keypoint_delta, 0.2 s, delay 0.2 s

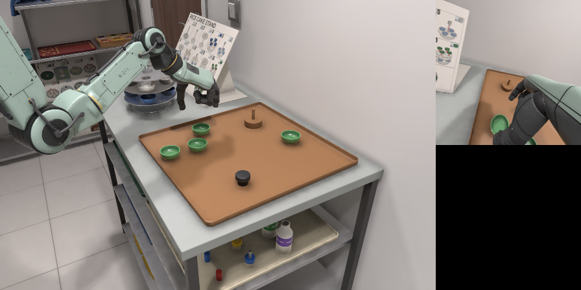R -72 453 1009, -3 97 25, 99 0 12, 56, tips 19 5 149, 20 107 150, 8 52 90, -13 49 80. Base. Camera 562, -2 51 86, 100 3 0

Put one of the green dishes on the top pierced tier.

R501542497505500501497500499t500499500m500500500r500500500 B500500500
